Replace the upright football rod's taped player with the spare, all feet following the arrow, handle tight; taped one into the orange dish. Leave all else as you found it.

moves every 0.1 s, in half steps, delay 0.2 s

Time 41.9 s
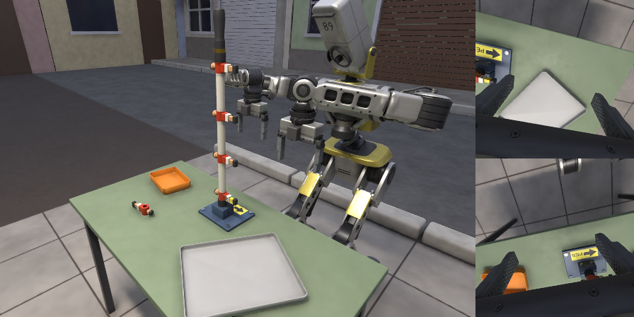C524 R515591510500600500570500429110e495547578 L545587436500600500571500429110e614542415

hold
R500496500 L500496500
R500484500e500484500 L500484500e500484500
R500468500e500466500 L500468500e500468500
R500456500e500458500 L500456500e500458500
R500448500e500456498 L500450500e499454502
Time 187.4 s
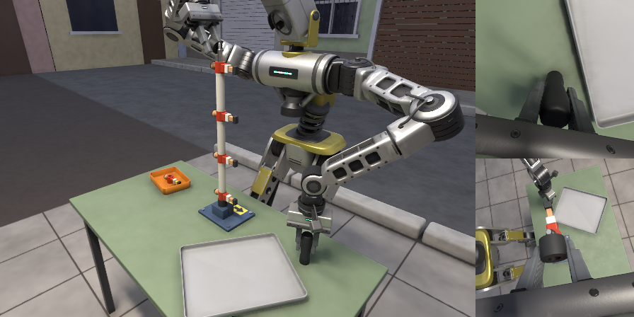C524 R486513461536585462428499431030e446497543 L550638405501600500405501532031e606539393

hold
hold
hold
hold
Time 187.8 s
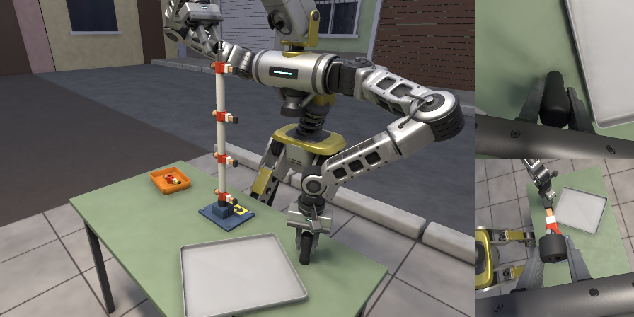C524 R486513461536585462428499431030e446497543 L550638405501600500405501532031e606539393

hold
hold
hold
hold
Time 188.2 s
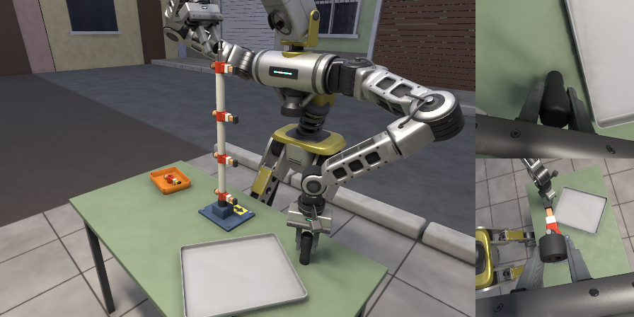C524 R486513461536585462428499431030e446497543 L550638405501600500405501532031e606539393

R520528481 L501480498
R520536483e500500490 L501450498
R520536483e501498487 L501422496
Re503494487 L500404498
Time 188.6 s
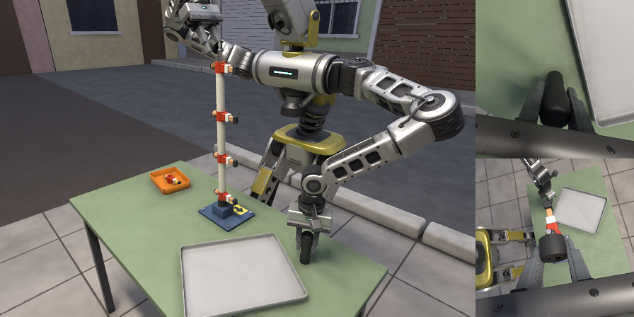C524 R486513461536585461428499431030e446497543 L550636405501600500405501532031e607538393

R522506482 L497396503502496500500
R522496482 L493394506502492500500
R522494480 L488396509502488500500
R522496480498498500530 L483396514502486500500e498466500
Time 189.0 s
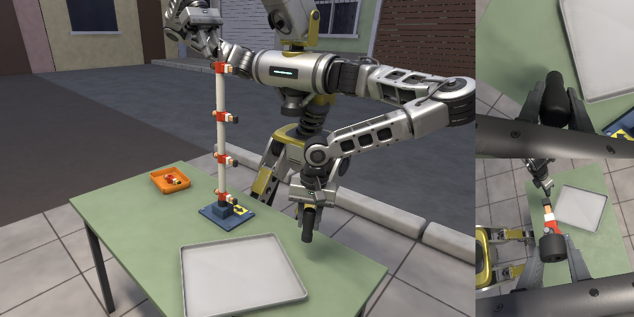C524 R486516461535586463428500431030e446497544 L549618405500600499405500531031e614531395

L480398517500482500500e485462497
L474400521500480500500e476462496
R497500503500500498500 L468398528500480500500e472462495
L468398528500478500500e464458496
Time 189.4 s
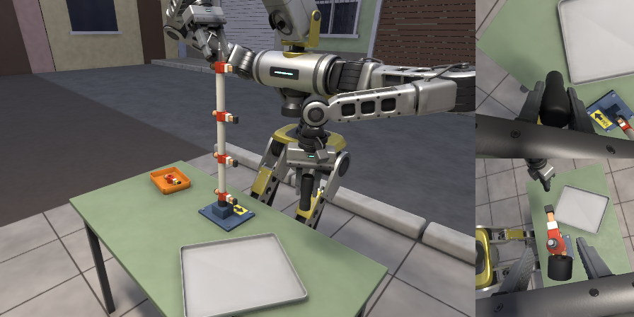C524 R489515459535586464429500430060e447495541 L546595408500600500402500522031e615524396

L469400526502478500500e465452498
R499500502 L471400526502478500500e466450502
R487500514 L471398526500478500500e465448507
R472500529 L471398526500478500500e463446509
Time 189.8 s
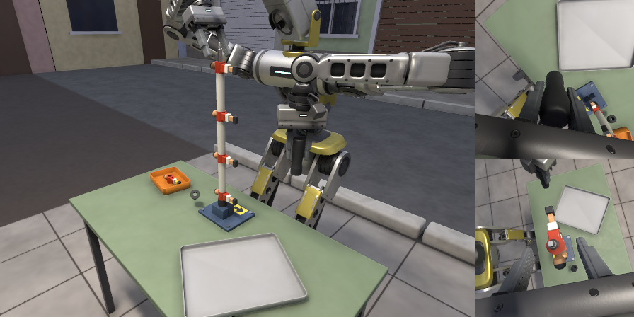C524 R489515459536586464429500430060e446496541 L539569414500600500400500504031e608515395

R454500546 L471398526500480500500e460444514
R441500560 L469398526500480500500
R436502565 L469400526500478500500
R434500568 L471400526500478500500
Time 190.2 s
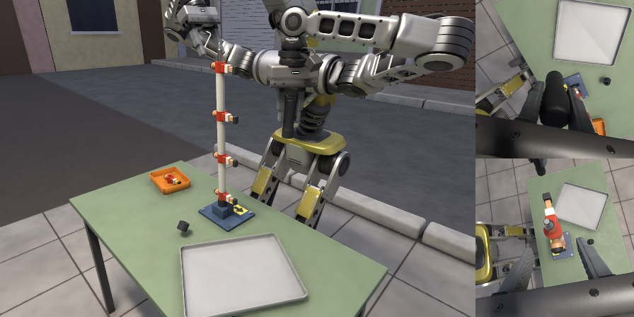C524 R483515465536586464429500430060e445498548 L532546420500600500401500487031e600502397

R436500565 L471400526500478500500
R439500562e505520552 L468400528500480500500e460440539
R452502549 L461406534500480500500e460430555
R469500534 L453414542500478500500e459426568
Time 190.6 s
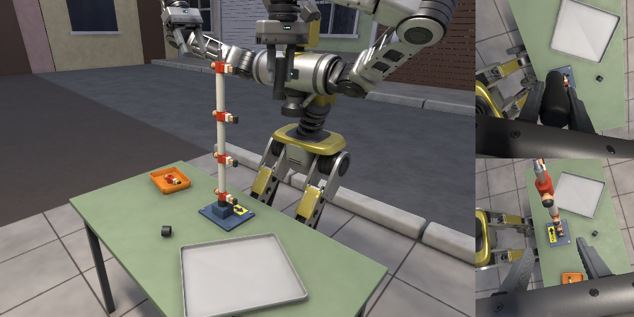C524 R468515480536586464429500430060e444505561 L526523426500600500404500471031e591490403

R483500516 L442426549500478500500e448432572
L435436555500478502500e437448571
L430444560500480502500
L429450563500480500500
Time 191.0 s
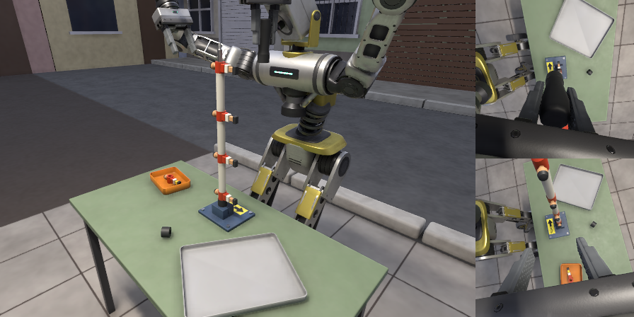C524 R461515488536586464429500430060e445508567 L516504435501600500410501456031e580475417

L425468566500478500500
L425488566500476502500
L437502554500482502500
L456510538500490502500
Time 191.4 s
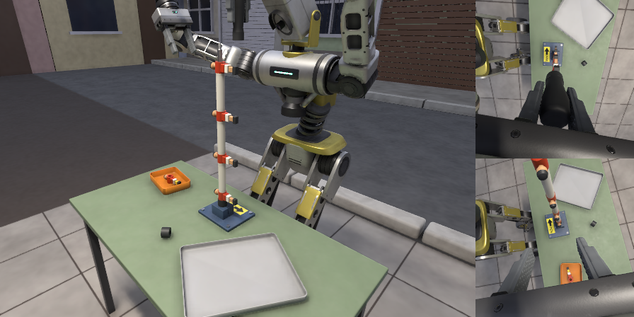C524 R461515488536586464429500430060e445508567 L500493449501600500419501442031e563469433

L478508518
L495502503500498500500
hold
L500500500
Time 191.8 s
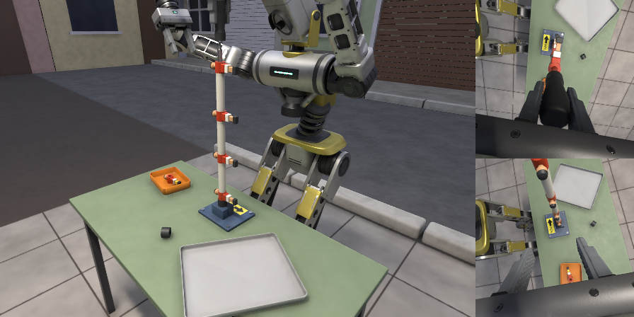C524 R461515488536586464429500430060e445508567 L490495458500600500424500434031e553470442

R498502499500502500500 L503500497
R488512486498508500500 L517498484
R476526469498516499500 L533498467
R465538449496526499500 L553500446
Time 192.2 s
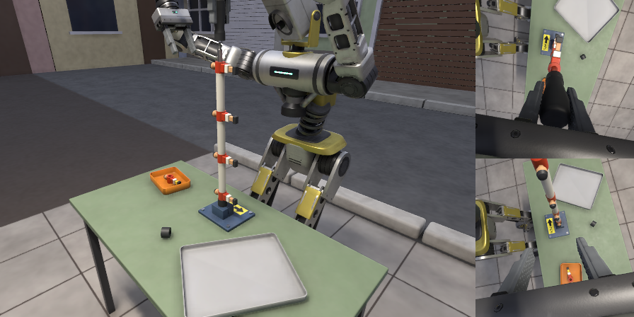C524 R461515488536586464429500430060e445508567 L490494458500600500425500434031e553470442

R454548437494534499500 L566506432
R451552434492536500500 L571520429
R447554435492536500500 L568536432
R447554435492536500500 L566546432
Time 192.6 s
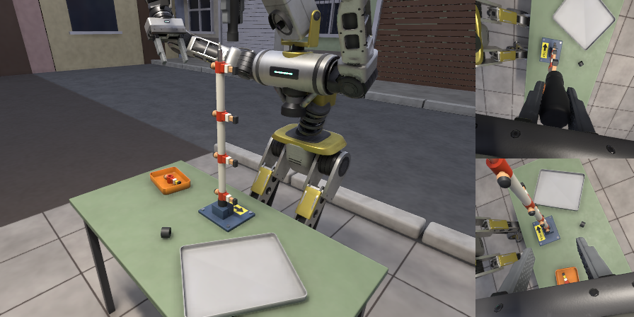C524 R453523478529585455417499444060e443510566 L501495447500600500425500434031e565469431

R446552433492538500500e493506479 L564552433
R446552433492538500500e494502475 L564552435
R447552435492538500500 L563552437e572534460
R445554435492538500500 L563550437e572538466
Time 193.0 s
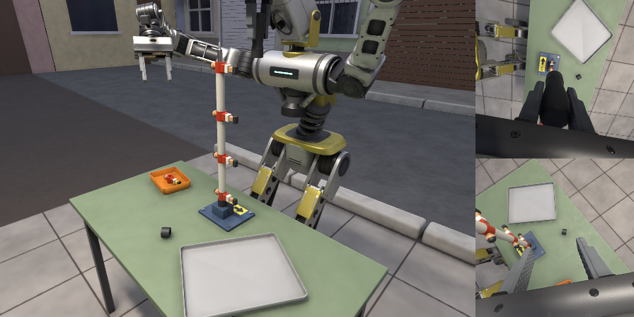C524 R442535463515582444405497469060e442513561 L515504432500600500425500434031e582474417

R445552435492536500500 L559548440e566540467
R445552435494536499500 L548538451
R446552437492538502500 L533528467
R446554437492538502500 L517514484
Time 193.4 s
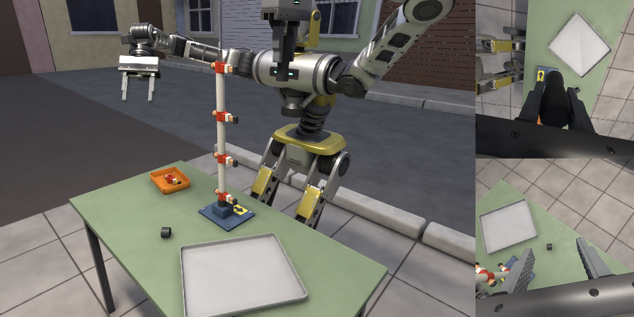C524 R430547449499578438400496497060e440514553 L529516418499600500425500434031e598483409

R446552437492538500500
R446552437492538500500
R446552437492538500500
R446552439492536500500
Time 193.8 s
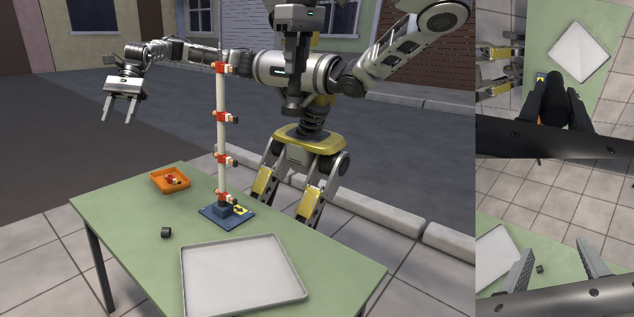C524 R418558435481575437403497525060e439517541 L534520413500600500425500434031e602486407

R449550443492534500500
R458540453494530501500 L500500500
R471526466496522501500
R486512483
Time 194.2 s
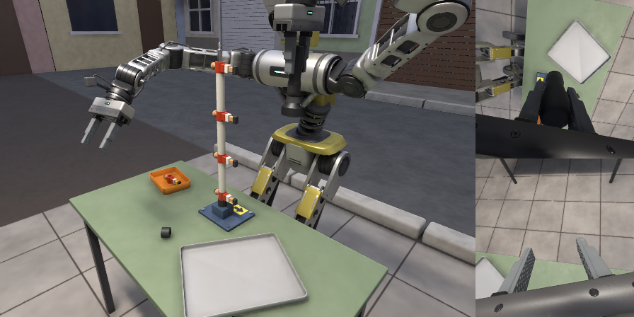C524 R406570421465572440413499549060e441522524 L534519413500600500425500434031e602486407

R495504495498504500500
hold
hold
hold
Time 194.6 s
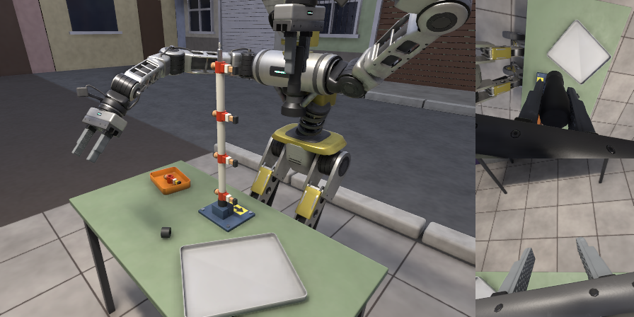C524 R403574417459571442419500558060e443524518 L534520413500600500425500434031e602486407

hold
L500498500
L499496502
hold
hold
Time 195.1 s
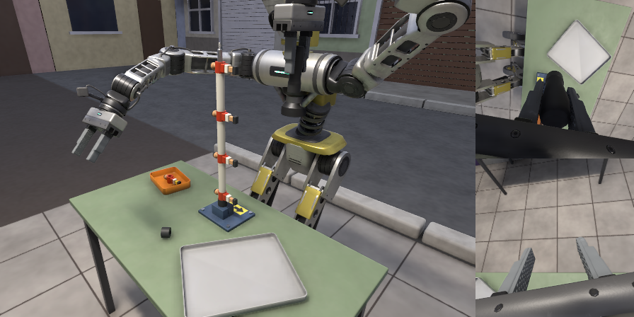C524 R403574417459570442419500558060e443524518 L534519413500600500425500434031e602486407

hold
R505506503504492501493
R511512503509486504500
R517518504514478507500
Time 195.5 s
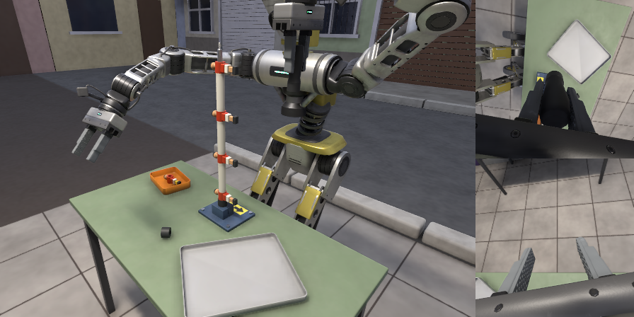C524 R403574417459571442418500558060e443524518 L533519414500600500425500434031e602486407

R524522504516472508500
R524524506518470508500
R522526507518468508500
R522524507518468508500e501500498
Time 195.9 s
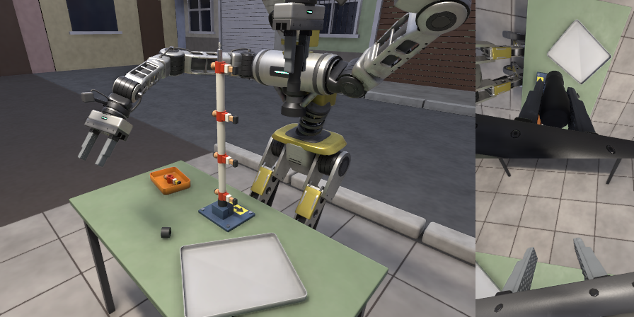C524 R407578418466575443410490541053e443525518 L533519414500600500425500434031e602486407

R522524507519470510500
R524522506519470510500
R525526508518470508500
R523524509516470508500
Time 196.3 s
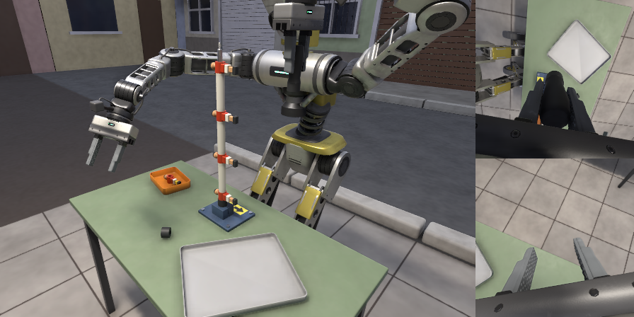C524 R412583419473581447404479517053e443525518 L534519414500600500425500434031e602486407

R523524509518468508500
R523524509518468508500
R522526507519470510500
R523526509519470510500
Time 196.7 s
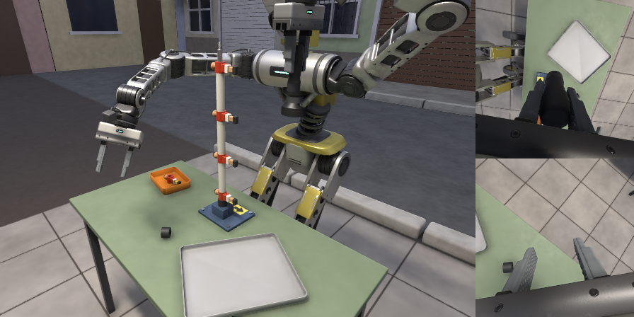C524 R417588421480586453404472490053e443527516 L533519414500600500425500434031e602486407

R523524509518470508500
R523522509518470508500
R523524509519468510500
R521524509519468510500
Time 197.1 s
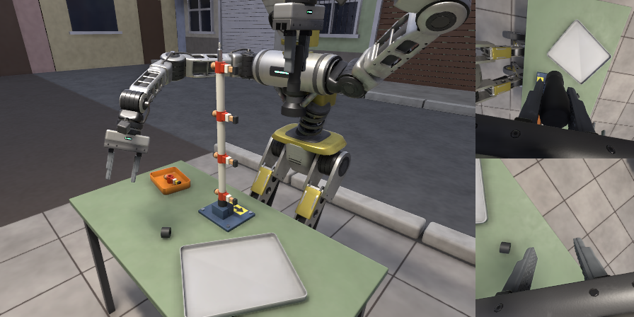C524 R422594423484591462412469464053e445528514 L533519414500600500425500434031e602486407

R521524509516470508500
R521524509518470508500
R521524509518470508500
R520522507518470508500
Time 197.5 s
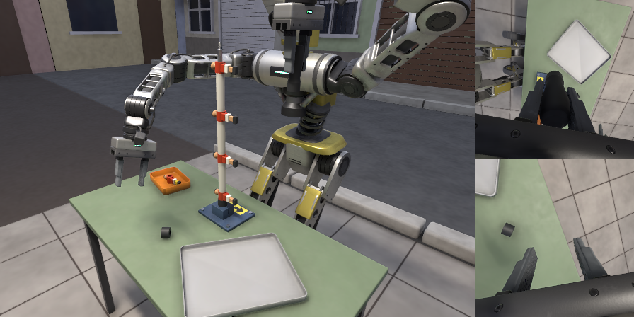C524 R427599425485594471426470440053e446530511 L533519414500600500425500434031e602486407

R521522509519470510500
R521522509517470510500
R519524510518470508500
R519524510518470508500
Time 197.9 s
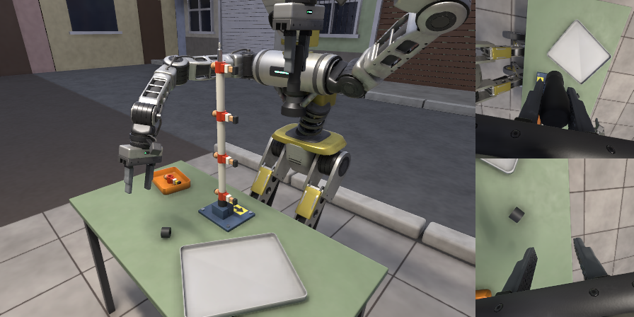C524 R431604427484597481444475421053e448531507 L533519414500600500425500434031e602486407

R520522507519470510500
R521522509519468510500
R519524510518468508500
R518524508516470508500
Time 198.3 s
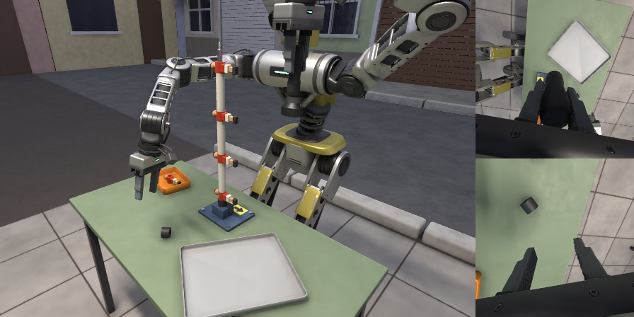C524 R436609429481598491466485407053e451532503 L533519414500600500425500434031e602486407

R516530508516472508500
R516556506516474506500
R512578505512480507500
R509574502507490504500
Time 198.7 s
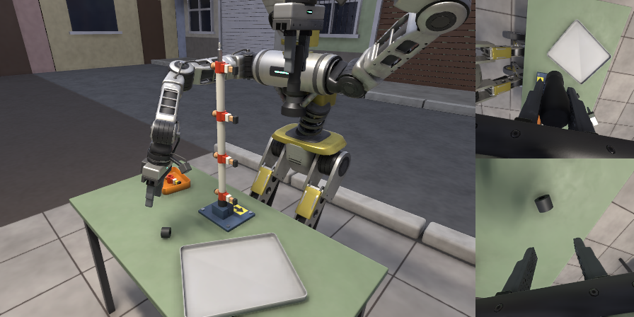C524 R440616431476597499489496401053e454534499 L534519414500600500425500434031e602486407

R502554501502496501500
R500528500
R500508500
hold
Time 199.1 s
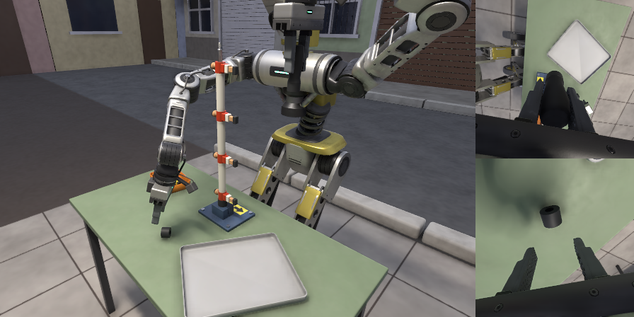C524 R441631432474596502496501400053e459544495 L533519414500600500425500434031e602486407

R500500500
R500504500
R508520500
R516538498
R520552497498502500500
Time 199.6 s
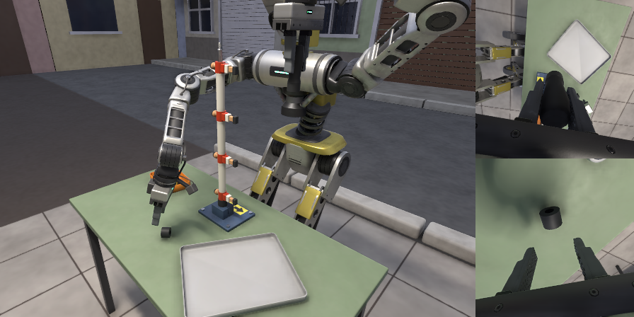C524 R441631432474596501496500400053e459545495 L533519414500600500425500434031e602486407

R522556497
R516548498
R506534501
R500518500
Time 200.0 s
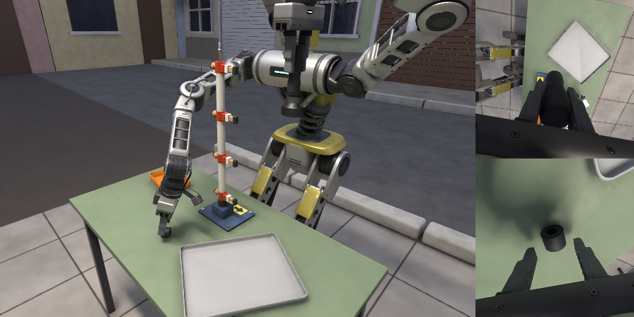C524 R445641431474596501495500400053e464552493 L533519414500600500425500434031e602486407

R500508500
hold
hold
R500500500500500498467
